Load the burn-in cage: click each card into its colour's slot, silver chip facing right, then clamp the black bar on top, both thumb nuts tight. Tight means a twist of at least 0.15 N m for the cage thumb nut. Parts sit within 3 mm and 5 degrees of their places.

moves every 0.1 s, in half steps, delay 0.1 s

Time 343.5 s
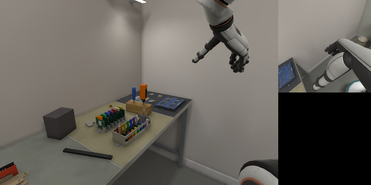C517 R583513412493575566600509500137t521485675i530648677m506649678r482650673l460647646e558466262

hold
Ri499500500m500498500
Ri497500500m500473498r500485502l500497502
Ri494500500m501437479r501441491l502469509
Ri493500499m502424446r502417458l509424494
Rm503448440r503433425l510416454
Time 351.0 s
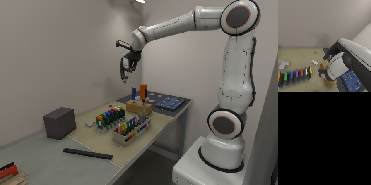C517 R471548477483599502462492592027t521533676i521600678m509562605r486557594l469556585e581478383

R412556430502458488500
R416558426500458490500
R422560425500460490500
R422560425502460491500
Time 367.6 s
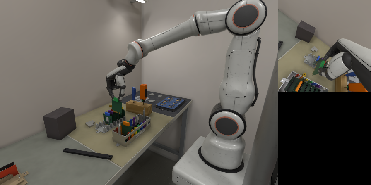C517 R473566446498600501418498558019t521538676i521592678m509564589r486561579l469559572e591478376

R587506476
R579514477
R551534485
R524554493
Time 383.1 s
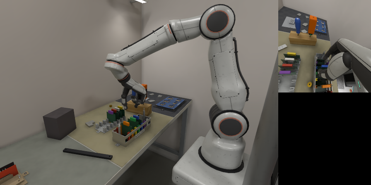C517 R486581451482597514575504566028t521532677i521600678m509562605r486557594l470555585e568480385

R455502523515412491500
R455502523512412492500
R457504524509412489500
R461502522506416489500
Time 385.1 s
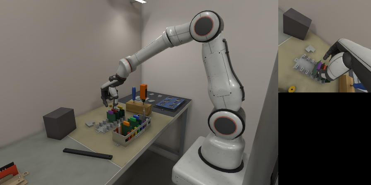C517 R455587467500600501419499558027t521533677i521600678m509562605r486557594l470555585e563482396

R503522500
R503528500
R503522500t500504500i500498500
R503518500t500506500i500492500
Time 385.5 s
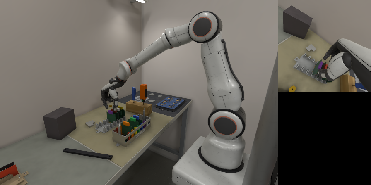C517 R455591467500600500419500558027t521533677i521600678m509562605r486557594l470555585e561483397

R501516498t500506500i500490500
R501510498t500505500i500495500
Rt500501500i500501500
Rt501506498i501494498m500500499r500500499l500500499
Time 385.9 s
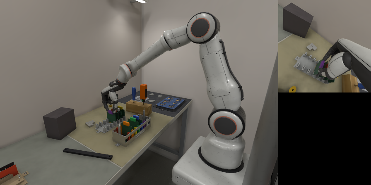C517 R455594467500600501419499558019t521538677i521595678m509562605r486557594l470555585e560483397

Rt501511497i501487497m500500496r500500496l500500496
Rt501515496i502483496m500499495l501501496
Rm500500495r500500496l501501496
R504496498i502485496m500500495r500500496l501501496
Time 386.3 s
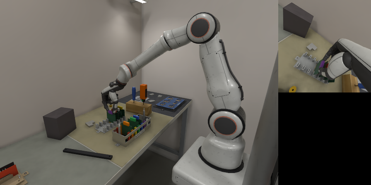C517 R455594467500600501419499558017t521540676i522593678m509562601r486557590l470556581e560483397

R504480498m500500496r500501496
R503458500m500500496r500501496l500501497
R502438501m500500496r500501496l500501497
R502428501m500500496r500501496l500501497
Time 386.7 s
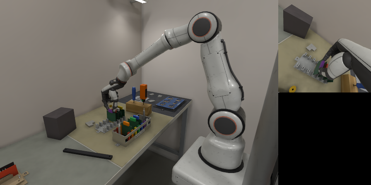C517 R455589467500600501419499558017t521539676i521593678m509562595r486557585l470557576e563482395

R503416500m500500496r500501496l500501497
R505410497
R525424492m500501498r499502498l500501498
R548444485
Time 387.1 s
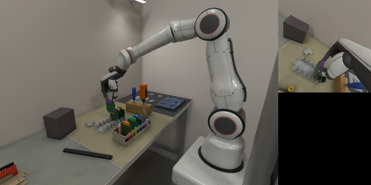C517 R456571466499600501419499558017t521539676i521593678m510562591r486558581l469559573e569480391

R573470480m500502499r499502499
R586490475
R594500471
R594500471
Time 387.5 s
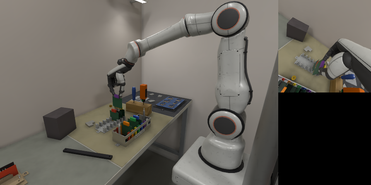C517 R472566462499600501419498558018t521539676i521593678m510564589r485560580l469559572e583478381

R591500471
R590502473
R586506475
R579512477
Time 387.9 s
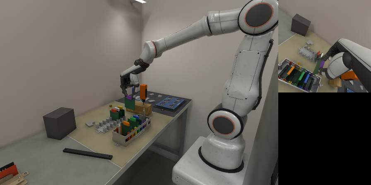C517 R491566455498600501419498558018t521539676i521593678m510564589r485560580l469559572e597479369

R552534484
R522554495
R506558499
R502544501
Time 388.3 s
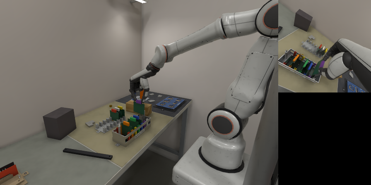C517 R501574453499600501419499558018t521539676i521593678m510564589r485560580l469559572e598480366

R500522500
R500506500
hold
hold
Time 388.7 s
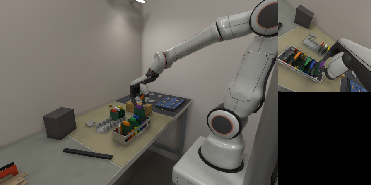C517 R500579453500600501419499558018t521539676i521593678m510564589r485560580l469559572e597479367

hold
hold
R500500500
hold
R500500500
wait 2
R500510500
R500522500
R500528500
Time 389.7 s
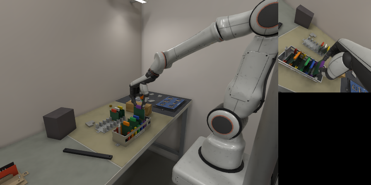C517 R500580453500600501419500558018t521539676i521593678m510564589r485560580l469559572e597479368

R502530501502498501500
R503536500
R503540500
R500536500
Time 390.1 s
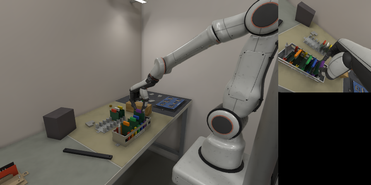C517 R500588453500600501418499557018t521539676i521593678m510564589r485560580l469559572e594478371

R500526500t501511497i502489497
R503514500t500504499i500496499
Rt500499500i500501500
Rt500499500i500501500
